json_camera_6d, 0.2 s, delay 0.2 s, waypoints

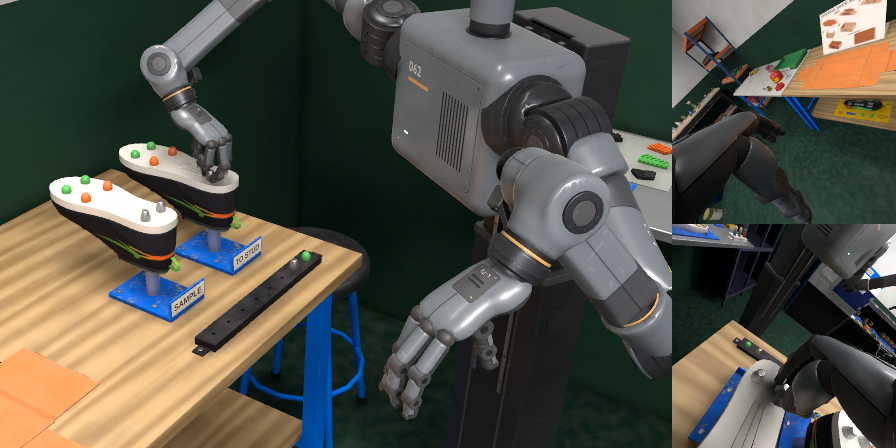R -239 -101 1748, -6 86 50, 83 32 -46, 8, tips 17 33 123, 24 56 124, 6 59 125, -14 43 56. L 112 156 950, -5 87 49, 89 -18 42, 96, tips 17 13 122, 29 -106 123, 6 -107 125, -18 -107 121. Base. Camera 978, 5 -87 -49
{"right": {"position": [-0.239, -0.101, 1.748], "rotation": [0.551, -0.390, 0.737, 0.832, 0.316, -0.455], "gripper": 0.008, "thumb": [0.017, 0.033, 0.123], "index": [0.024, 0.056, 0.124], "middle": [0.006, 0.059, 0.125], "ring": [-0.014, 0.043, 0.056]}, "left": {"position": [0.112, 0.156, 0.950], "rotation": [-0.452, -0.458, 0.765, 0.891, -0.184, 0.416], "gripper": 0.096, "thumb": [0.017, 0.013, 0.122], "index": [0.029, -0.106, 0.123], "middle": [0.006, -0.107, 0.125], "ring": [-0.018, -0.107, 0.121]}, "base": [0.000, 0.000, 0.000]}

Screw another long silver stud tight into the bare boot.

{"right": {"position": [-0.237, -0.097, 1.745], "rotation": [0.998, 0.025, 0.062, 0.042, 0.496, -0.867], "gripper": 0.000, "thumb": [0.017, 0.036, 0.122], "index": [0.024, 0.055, 0.124], "middle": [0.006, 0.057, 0.124], "ring": [-0.013, 0.043, 0.056]}, "left": {"position": [0.111, 0.156, 0.950], "rotation": [-0.452, -0.457, 0.766, 0.890, -0.184, 0.416], "gripper": 0.096, "thumb": [0.017, 0.013, 0.122], "index": [0.029, -0.106, 0.123], "middle": [0.006, -0.107, 0.125], "ring": [-0.018, -0.107, 0.121]}, "base": [0.000, 0.000, 0.000]}
